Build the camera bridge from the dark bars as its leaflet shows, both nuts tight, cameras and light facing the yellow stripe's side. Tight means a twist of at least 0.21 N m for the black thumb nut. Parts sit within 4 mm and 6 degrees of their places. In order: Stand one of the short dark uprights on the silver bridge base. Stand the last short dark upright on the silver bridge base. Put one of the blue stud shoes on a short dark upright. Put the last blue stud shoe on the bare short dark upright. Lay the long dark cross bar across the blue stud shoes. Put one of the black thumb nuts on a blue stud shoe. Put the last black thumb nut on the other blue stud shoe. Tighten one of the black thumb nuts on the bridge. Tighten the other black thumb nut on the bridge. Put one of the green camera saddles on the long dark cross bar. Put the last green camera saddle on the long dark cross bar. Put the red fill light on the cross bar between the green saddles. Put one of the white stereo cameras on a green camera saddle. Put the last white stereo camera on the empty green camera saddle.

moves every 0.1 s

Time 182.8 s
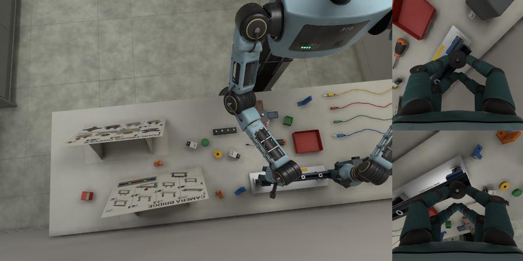C576 R578777268500600500405500532024t518480630i519519631m481505630r481495630e540727335 L650777268500600501568501427023t519520630i519480631m481497631r481506630e687704333

R501499501500508500500 L499499503500508500500i502536480
R502499500500514500500 L498499503500514500500i502536480
R502499500500513500500 L499499503500514500500i502536480
Li502536480
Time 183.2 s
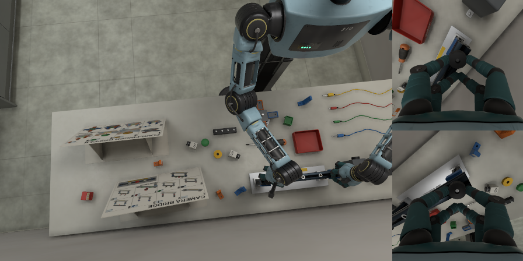C576 R578777267500600500409500542024t518480630i519519631m481505630r481495630e541727335 L649777268500600501559501420023t520520630i519480631m481497631r481506630e687704333

Li502536480
L500499502i502536480
R500499501500502500500 Li502536480
Li502536480
Ri499465480 Li502536480
R500499501499502500500i499465480 L500499502499503500500i502536480
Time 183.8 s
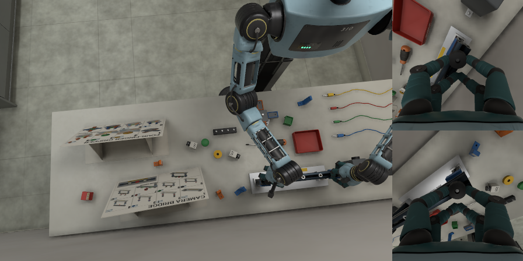C576 R578777267500600500410500544024t518480630i519519631m481505630r481495630e542727335 L649777269500600501558501418023t520520630i519480631m481497631r481506630e687704333

R501499501499508500500i499465480e501498498 L499499503499509500500i502536480
R502499500500514500500i499465480 L499499504500514500500i502536480
R502499500500514500500i498465480 L499499504500514500500i502536480
Ri498465480 Li503536480
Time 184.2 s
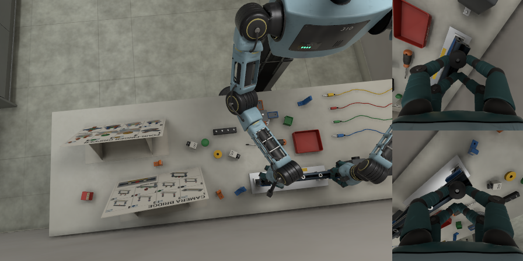C576 R579777267500600500415500552024t518480630i519519631m481505630r481495630e542727335 L649777269500600500550500413023t520520630i519480631m481497631r481506630e688704333

Ri498465480 Li503536480
Ri498465480 Li503536480
Ri498465480 Li503536480
Ri498465480 Li503536480
R500499501500503500500i498465480 L500499502500503500500i503536480
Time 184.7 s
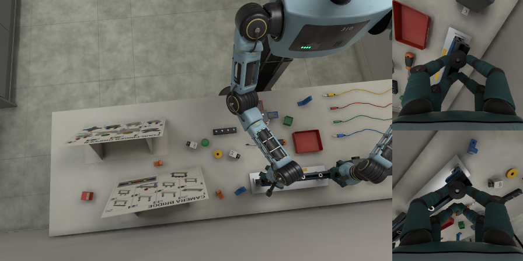C576 R579777267500600500416500555024t518480630i519519631m481505630r481495630e542727335 L649777269499600500547500412023t520520630i519480631m481497631r481506630e688704333

R501499501500509500500i498465480 L499499503500509500500i503536480
R502499500500514500500i498465480 L499499503500514500500i503536480
R502499500500514500500i498465480 L499499503500514500500i503536480
Ri498465480 Li503536479
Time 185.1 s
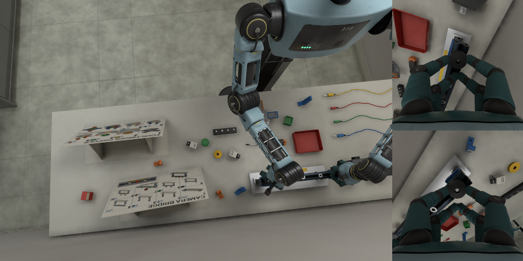C576 R579777267500600500423500564023t518480630i519519631m481505630r481495630e544727335 L649777270500600500537501407023t520520630i519481631m481497631r481506630e688704333

Ri498464480 Li504536479
Ri498465480 Li504535480
Ri498465480 L498499501i504535480
Ri498465480 Li504535480
Ri498465480 L498499501500502500500i504535480
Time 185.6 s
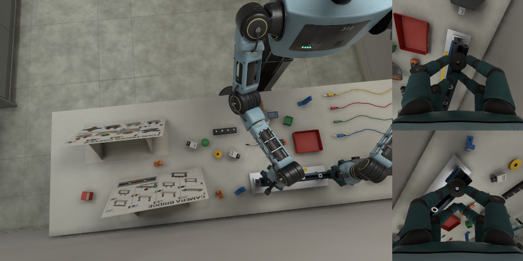C576 R580777267500600500425500566023t518480630i519519631m481505630r481495630e544727335 L649777270500600501534501406022t519520630i519481631m481497631r481506630e688704333

Ri498465480 L498499502500508500500i504535480
Ri498465480 L497499503500513500500i504535480
Ri498465480 L497499503500513500500i504535480
Ri498465480 Li504535480
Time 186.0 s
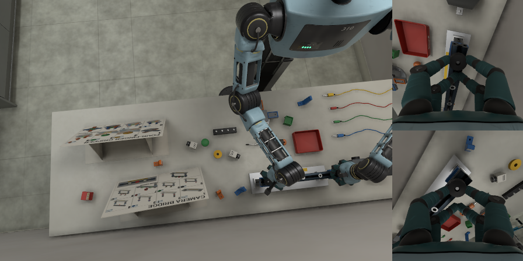C576 R580777267500600500425500566023t518480630i519519631m481505630r481495630e544727335 L649777270500600501525501403022t520520630i519481631m481497631r481506630e688704333

Ri497465480 Li504535480
Ri497465480 Li504535480
Ri497465480 L497499501i504535481
Ri497465480 Li504534481
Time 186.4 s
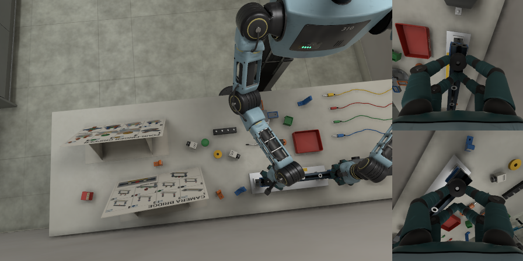C576 R580777267500600500425500566022t518480630i519519631m481505630r481495630e544727335 L649777270500600501522501402022t520520630i519482630m481497631r481506630e689703333

Rt500516494i498473487m500476485r500524485 Lt499483493i502527487m500526483r500475484
Rt500506498i499490497m500491496r500509496 Lt500494498i501510497m500509495r500491496
Rt500499500i500501500m500501500r500499500 Lt500501500i500499500m500499500r500501500
Rt500497500i500503500m500503500r500497500 Lt500503500i500497500m500497500r500503500
Rt500495500i500504500m500505500r500495500 Lt500505500i500495500m500495500r500505500
